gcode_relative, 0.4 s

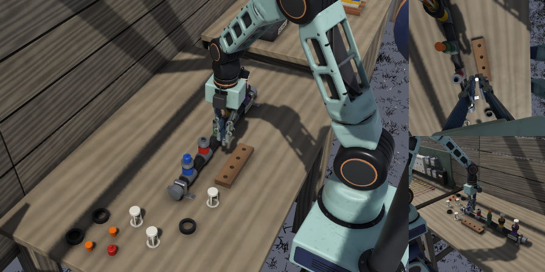R 429 -111 140, 1 0 -100, -99 -14 0, 11. Base. Camera -74 765 1004, 41 -63 -65, -84 -54 -1

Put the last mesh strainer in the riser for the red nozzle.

G91 G1 X56.2 Y5.7 Z15.1 A-0.1 B-0.1 C7.6 S8.2
